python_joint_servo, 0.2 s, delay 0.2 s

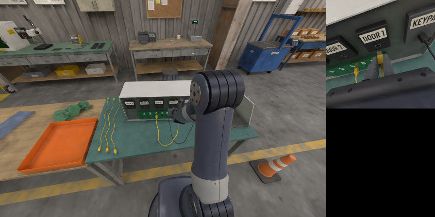R joints -10 34 110 19 -20 166, 588 71 186, 82 3 -58, 4 -100 0, 15. Torso joints 591. Base. Head 0 45. Camera 23 154 760, 71 0 -70, 0 -100 0
arm.servo_j([-0.179, 0.590, 1.924, 0.338, -0.342, 2.898])
arm.gripper.move(0.015)
torso.move(0.591)
base.move(0.000, 0.000, 0.000)
head.move(-0.001, 0.781)

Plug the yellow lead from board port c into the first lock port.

arm.servo_j([-0.178, 0.601, 1.905, 0.345, -0.334, 2.889])
arm.gripper.move(0.000)
head.move(0.001, 0.780)
